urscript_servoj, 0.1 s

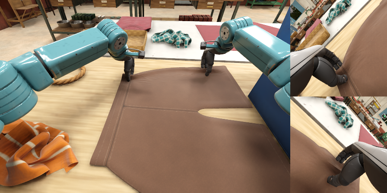R joints 107 18 -72 31 62 -63 19, 816 -274 15, -3 0 -100, 99 -10 -3, 51, tips 15 12 124, 21 77 125, 4 80 125. L joints 108 10 -82 54 62 -68 40, 761 67 15, -3 0 -100, -99 12 3, 27, tips 15 -25 124, 21 -68 125, 4 -66 125. Torso joints 100. Base. Head 0 42. Camera 253 0 355, 74 0 -67, 0 -100 0
servoj([1.8743, 0.3100, -1.2491, 0.5341, 1.0839, -1.0963, 0.3376]) # right
rq_move(119) # right
set_thumb([0.015, 0.012, 0.124]) # right
set_index([0.021, 0.077, 0.125]) # right
set_middle([0.004, 0.080, 0.125]) # right
servoj([1.8923, 0.1731, -1.4243, 0.9421, 1.0788, -1.1792, 0.7039]) # left
rq_move(184) # left
set_thumb([0.015, -0.025, 0.124]) # left
set_index([0.021, -0.068, 0.125]) # left
set_middle([0.004, -0.066, 0.125]) # left
set_torso([0.100])
set_base([0.000, 0.000, 0.0000])
set_head([0.0003, 0.7346])

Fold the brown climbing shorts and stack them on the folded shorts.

servoj([1.8633, 0.3384, -1.2533, 0.5959, 1.0756, -1.1115, 0.3710]) # right
rq_move(141) # right
set_thumb([0.015, 0.016, 0.124]) # right
set_index([0.021, 0.072, 0.125]) # right
set_middle([0.004, 0.075, 0.125]) # right
servoj([1.8886, 0.1899, -1.4259, 0.9777, 1.0730, -1.1880, 0.7221]) # left
rq_move(202) # left
set_thumb([0.015, -0.028, 0.125]) # left
set_index([0.021, -0.063, 0.125]) # left
set_middle([0.004, -0.061, 0.125]) # left
set_base([0.000, 0.000, 0.0001])
set_head([0.0003, 0.7376])
